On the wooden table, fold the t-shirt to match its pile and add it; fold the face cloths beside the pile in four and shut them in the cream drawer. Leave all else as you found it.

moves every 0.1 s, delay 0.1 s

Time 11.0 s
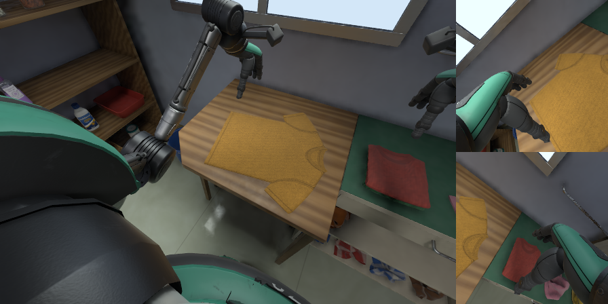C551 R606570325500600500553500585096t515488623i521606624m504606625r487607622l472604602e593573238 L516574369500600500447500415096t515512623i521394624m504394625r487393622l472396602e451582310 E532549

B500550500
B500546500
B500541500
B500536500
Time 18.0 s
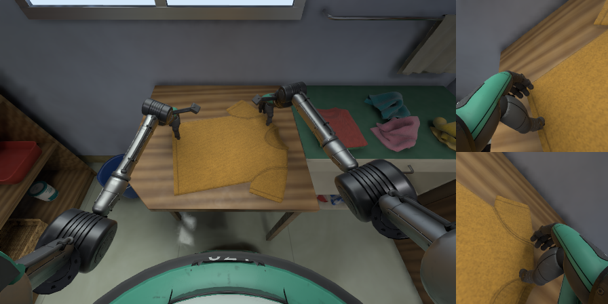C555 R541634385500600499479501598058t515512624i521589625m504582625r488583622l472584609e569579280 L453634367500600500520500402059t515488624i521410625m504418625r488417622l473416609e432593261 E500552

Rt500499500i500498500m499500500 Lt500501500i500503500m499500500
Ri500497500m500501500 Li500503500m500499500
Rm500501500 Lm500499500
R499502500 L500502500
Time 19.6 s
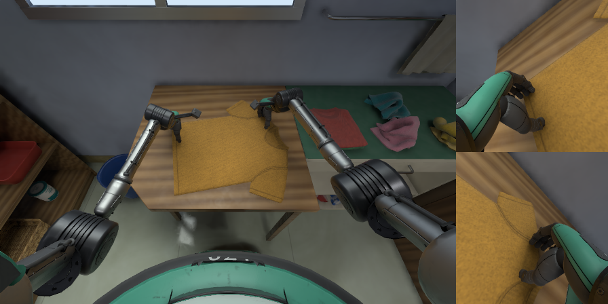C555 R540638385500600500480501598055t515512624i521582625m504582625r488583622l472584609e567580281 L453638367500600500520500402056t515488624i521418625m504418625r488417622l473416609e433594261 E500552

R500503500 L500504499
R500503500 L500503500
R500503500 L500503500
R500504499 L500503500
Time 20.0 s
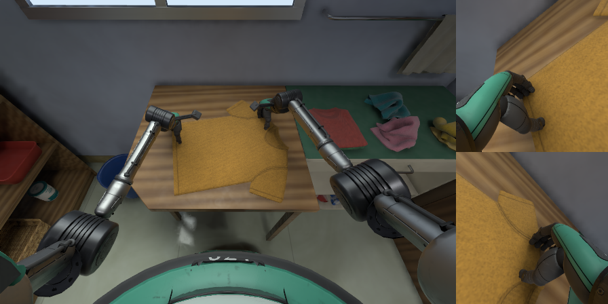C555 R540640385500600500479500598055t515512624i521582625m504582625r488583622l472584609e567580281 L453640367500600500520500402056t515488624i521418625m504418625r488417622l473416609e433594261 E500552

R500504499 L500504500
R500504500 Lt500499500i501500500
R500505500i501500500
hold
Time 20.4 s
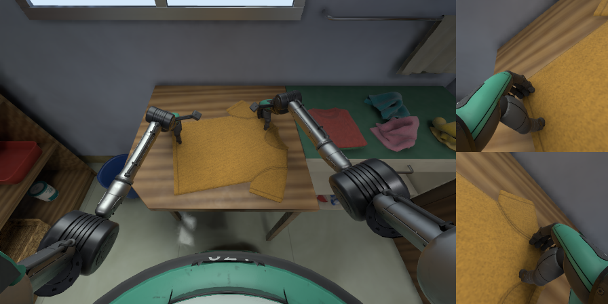C555 R540640386500600500479500598055t515511624i521582625m504582625r488583622l472584609e566580281 L453640367500600501520501402056t515489624i521419625m504418625r488417622l473416609e433594261 E500552

Li500499500
Rt500501500
hold
Rt500503500i500498500m500498500r500497500l500498500 Lt500497500i500502500m500502500r500503500l500502500
Rt500510499i500495500r500493500l500494500 Lt500490499i500505500r500506500l500506500
Rt501520497i500490499m500495499 Lt501479497i500510499m500505499
Rt502527495i500486498m500493499r500495500l500495500 Lt502472495i500515498m500508499r500505500l500504500
Ri500487498m500492499r500495500l500495500 L500504499i500513498m500508499r500505500l500505500
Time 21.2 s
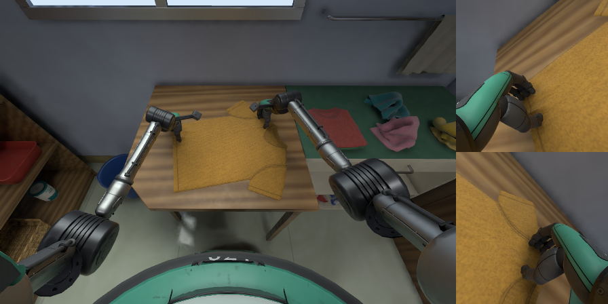C555 R540640385500600500479500598038t515524623i521576625m504578624r488577622l472579609e566580281 L453640367500600501520501402038t515476623i521424625m504422624r488423622l473422609e433594261 E500552

Rt500508499m500494500r500494500l500494500 Lt500492498m500507500r500507500l500507500
R501504499t499498501i500496500m500495500r500492500l500493500 L500503499t499503501i500504500m500505500r500508500l500508500
R501504499t499494503i500499501m500497501r500493500l500494500 L500503499t499507503i500501501m500503501r500507500l500507500
R501505499t499493502i500500501l500495500 L500504499t499508503i500499501r500505500
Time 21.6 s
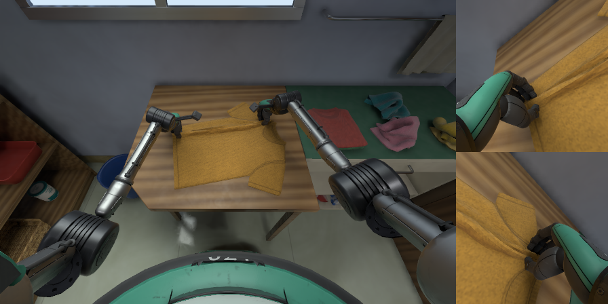C555 R540641386500600500479500598017t516536621i521566624m504570624r488569622l472571609e566580281 L453640367500600501520501402017t516464621i521434624m504431624r488431622l472429609e433594261 E500552

Rt499494502r500497500l500496500 Li500499501r500504500l500503500
Ri500501501r500498500 Lt500504501l500502500
Rt500494502i500503501m500501501r500501500l500501500 Lt500506501i500497501m500499501r500499500l500499500
Rt500491502i500506501m500503501r500506500l500506500 Lt500509501i500494501m500496501r500493500l500494500
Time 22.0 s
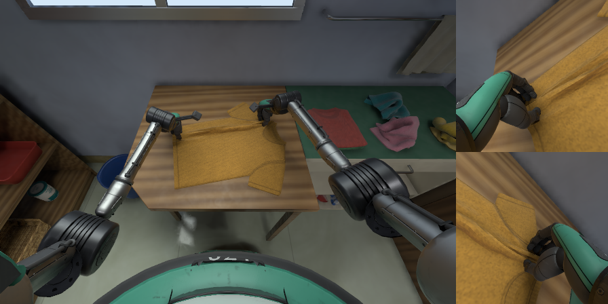C555 R540641386500600501479499598021t515531623i521566624m504569624r488565622l472567609e566579282 L453640367500600501520501402021t516469623i521434624m504431624r488436622l472433609e433594261 E500552

Rt500489502i500508501m500505501r500509500l500510500 Lt499511502i500492501m500495501r500490500l500490500
Rt500489501i500508501m500505501r500508500 Lt499510501i500492501m500494501
R501506499t500489501i500507501m500505501 Lt500509501i501492501m500495501
Rt500490500 Lt500509501m500495501
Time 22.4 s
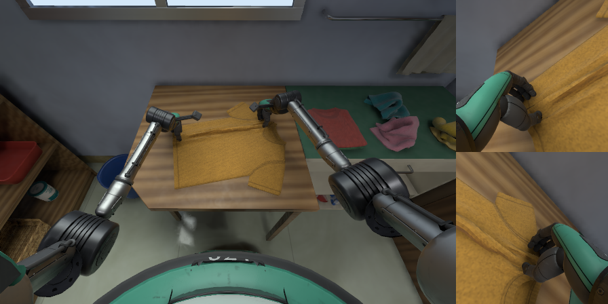C555 R540640386500600500479500598033t515524624i521572625m504573625r488574622l472576609e566579282 L453640367500600501520501402034t515477624i521429625m504428625r488426622l473424609e433594261 E500552

R501506499t500491500i501505500m500503500 L500504500i501494501
Rt500498501i501500500m500499500r500498500l500498500 Lt500501501i500499501m500500501r500502500l500502500
R501505499t500507500i500497500r500493500l500493500 Lt501492499i500503500m500502500r500506500l500506500
Rt501519497i500491499m500495499 Lt501482496i499509498m500505499
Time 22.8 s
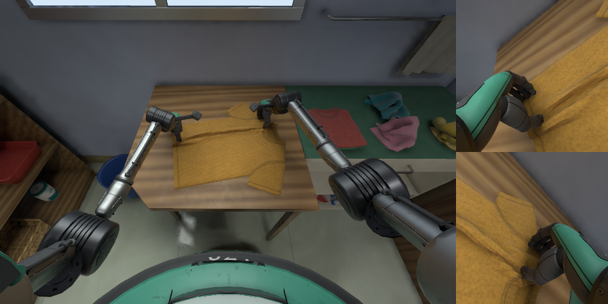C555 R540640386500600500479500598041t515518624i521574625m504574625r488574622l472576609e566580282 L453640367500600501520501402042t515482625i521426626m504426625r488426622l473424609e433594261 E500552

Rt502530492i499485497m500493498 Lt502473493i499514497m500507498l500504500
Rt503532489i499483496m500491498r500498500l501498500 Lt502477493i499513497m500507498r500502500l500502500
Rt502519493m500493499r500497500l501497500 Lt502484495i500510498m500506499r500503500l500503500
R501504499t500503500i500495499r500495500l500495500 Lt500496499i500505499m500504500r500505500l500505500
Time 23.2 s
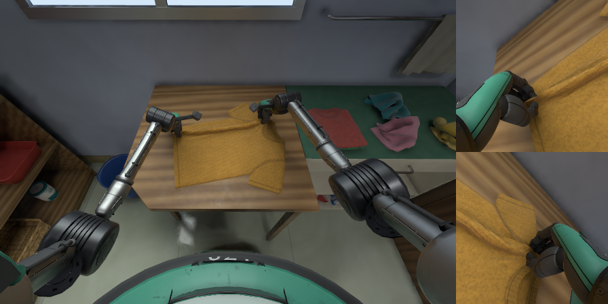C555 R540641385500600500479500598002t517546618i520561623m504566623r488568622l472570609e566580281 L453640367500600501520501402005t517456618i520438623m504433623r488432622l472430609e433594261 E500552

Rt499497502i500497500m500498501r500495500l500495500 L500503499t499504503i500502501m500502501l500505500
Rt499494503i501498500r500495500l500495500 Lt499507503i500500501r500504500l500504500
R501505499t499493503i500499501 L500504499t499508503r500503500l500503500
Rt499494503i500500501m500500501r500497500l500498500 L500505499r500503500l500503500
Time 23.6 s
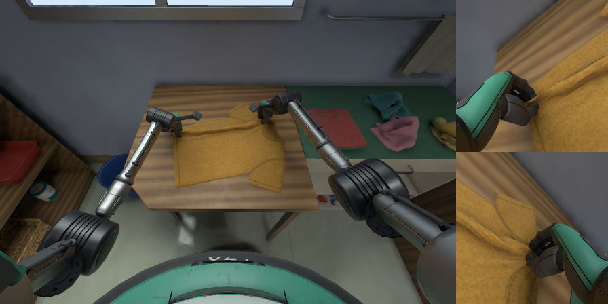C555 R540641386500600500479500598005t516542620i521560624m504563624r488562622l472563609e566580281 L453640367500600501520501402007t516459621i520439624m504436624r488437622l472435609e433594261 E500552

Rt499493502i500502501m500501501r500501500l500501500 Lt499506502i501498501m500500501r499500500l500501500
Rt499491502i501505501m500503501r500504500l500504500 Lt499508502i501496501m500498501r500496500l500496500
Rt499489502i501507501m500504501r500507500l500506500 Lt499510502i500494501m500497501r500494500l500494500
Rt499490502l500505500 Li500494501
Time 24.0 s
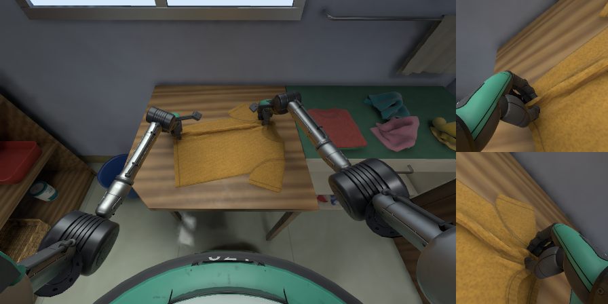C555 R540641386500600501479499598012t515535622i521561624m504564624r488563622l472565609e566580282 L453640367500600501520501402015t515467623i521438624m504436624r487436622l472435609e433594261 E500552

Rt500490502i500506501m500503501 Lt500508502i500494502l500497500
Rt500496502i500502501m500500501r500498500l500499500 L499505500t500503501i500498501m500500501r500502500l500501500
Rt501503500i500499500r500494500l500495500 Lt501494499i500501500r500505500l500505500
Rt501511497i500494499m500497499 L499505500t502484496i500505499m500503500
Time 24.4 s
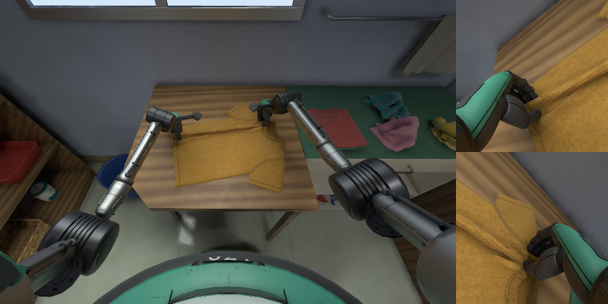C555 R540640386500600500479500598020t515530624i521565625m504566625r488566622l472568609e566579282 L453640368500600501520501402021t515471624i521436625m504435625r488434622l472432609e433594261 E500552

R502506499t502518494i500491497m500496498l500496500 Lt502478493i500509497m500504498
Rt502518494i500491497m500495498 Lt502480493i500510497m500505498r500502500l500502500
Rt503521490i499488496m500494498r500499500 Lt502482491i500511496m500506498r500502500l500502500
Rt502519490i499488496l500499500 Lt502481491i499512496m500506498r500502500
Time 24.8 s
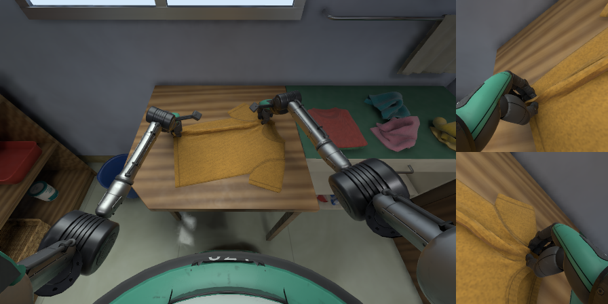C555 R540641385500600500479500598003t516543620i521559623m504562623r488561622l472563609e566580281 L453640367500600501520501402003t516457620i521440623m504438623r488438622l472436609e433594261 E500552

Rt502521489i499487495m500494498r500498500 Lt502480489i499513495m500507498l500502500
R501505499i499486495m500494498l500498500 Lt502479489i499514495m500507498r500502500
Rt503522489i500485495m500493498r500498500l500498500 Lt503478489i500515495l500502500
Ri500485495 Lm500507498r500502500
Rm500493498r500498500l500498500 L500505499i499516494l500502500
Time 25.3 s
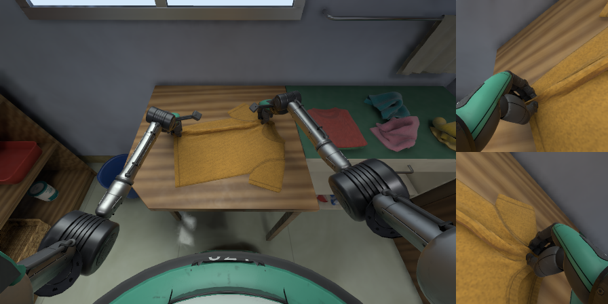C555 R540641385500600500479500598001t516544620i520560624m504561623r488560622l472561609e566580281 L453640367500600501520501402001t517455620i521440624m504440624r488441622l472439609e433594261 E500552

Rt503523488i499484494m501492497r500497500 Lt502477488i499517494m501508498r500502500l500502500
Ri499483494l500498500
Rt503524488 L499505500m501508497
Rm500492497 Lt503476487i499518493m500508497r500501500l500501500
Ri498483493r500499499 Lr500501500
Rt502525487i498482493m500491497r500498499l500499500 Lt502475487m500508497l500501500
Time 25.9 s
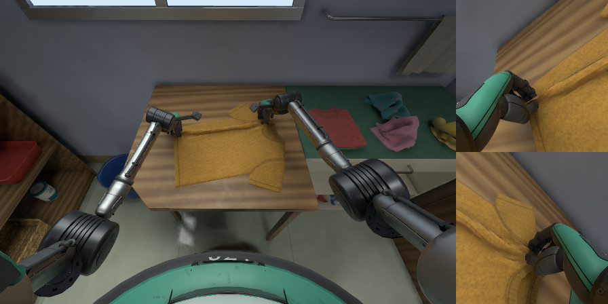C555 R540640386500600501479499598000t517544621i522560625m504560624r488557622l472558609e566580281 L453640368500600501520501402000t517456621i521440624m504441624r488444622l472442609e433594261 E500552

R501506500499500500500 Li499518493r500501500l500501500
R501506500
Rt503526486m500491496l500499500 Li499519493m500509496r500501500l500501500
R501505500i499481492r500498500 L500504500t502474486i498519493
R501499499 L500498500r500501500
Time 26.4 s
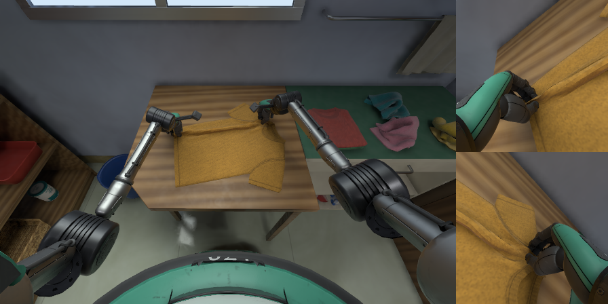C555 R540640386500600501479499598000t517544621i521559625m504559625r488556622l472557609e566580281 L453640368500600501520501402000t517456621i522440625m504441624r488445622l472443609e433594261 E500552

R501492499 L500491500498499501500i498519492m501509496l500501500
R501481500499501500500m501491496l501499500 L500482500i499520492r500501500
R500473500 L500474500499500500500
R500471500t503526486 L500472499500501500500
